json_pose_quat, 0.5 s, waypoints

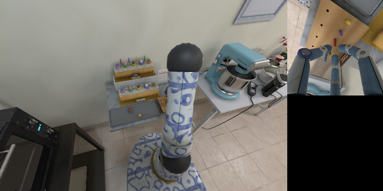R 448 -192 93, -1 0 -100, 100 0 -1, 19, tips 0 -17 146, 15 8 147, -15 9 147. Base. Head -14 51. Camera 14 132 723, 61 -16 -78, -25 -97 0
{"arm": {"position": [0.448, -0.192, 0.093], "rotation": [0.003, -0.707, -0.707, 0.003], "gripper": 0.019, "thumb": [0.000, -0.017, 0.146], "index": [0.015, 0.008, 0.147], "middle": [-0.015, 0.009, 0.147]}, "base": [0.000, 0.000, 0.000], "head": [-0.251, 0.892]}

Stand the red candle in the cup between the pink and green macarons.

{"arm": {"position": [0.447, -0.190, 0.063], "rotation": [0.003, -0.704, -0.710, 0.002], "middle": [-0.014, 0.008, 0.147]}, "head": [-0.248, 0.891]}
